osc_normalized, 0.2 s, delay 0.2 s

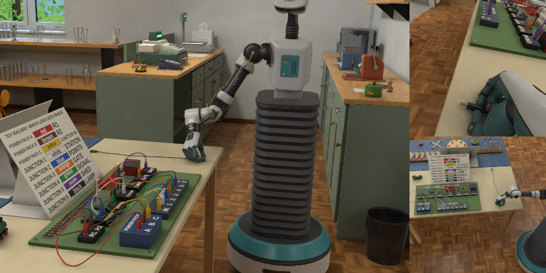R 536 -348 756, 11 41 -90, 97 -24 0, 1, tips 18 34 106, 19 56 107, 6 44 70, -10 40 62, -21 39 56. Base. Camera 2496 8 1416, -95 -17 -26, -18 98 2

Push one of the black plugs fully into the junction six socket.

[-0.003, 0.001, 0.019, 0.000, 0.000, 0.000, 1.00, 0.001, 0.018, -0.007, 0.001, -0.018, -0.010, 0.000, 0.000, -0.018, 0.000, 0.000, -0.012, -0.001, 0.006, -0.007, 0.000, 0.000, 0.000]
